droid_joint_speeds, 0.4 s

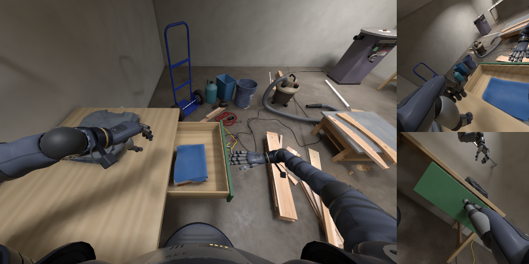R joints 36 39 -59 43 138 -76 -121, 479 -250 678, 1 50 -86, 3 86 50, 27, tips 55 104 75, 27 141 100, 5 150 106, -18 145 98, -40 123 85. L joints 72 83 -79 143 53 -44 41, 422 200 993, 21 -14 -97, -82 51 -25, 34, tips 15 -23 125, 21 -72 125, 4 -72 125, -12 -72 122, -27 -74 109. Torso joints 682. Base. Head 0 49. Camera 128 -1 1391, 66 0 -75, 0 -100 0

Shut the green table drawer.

[0.00, 0.01, -0.10, 0.19, 0.05, 0.18, 0.07, 0.71, 0.000, 0.000, 0.000, 0.000, 0.000, 0.000, -0.001, 0.002, -0.005, 0.000, 0.000, 0.000, 0.000, 0.000, 0.000, 0.00, 0.00, 0.00, 0.00, 0.01, 0.00, 0.00, 0.64, 0.000, 0.000, 0.000, 0.000, 0.000, 0.000, 0.000, 0.000, 0.000, 0.000, 0.000, 0.000, 0.000, 0.000, 0.000, -0.001, 0.000, 0.000, 0.000, 0.00, 0.00]
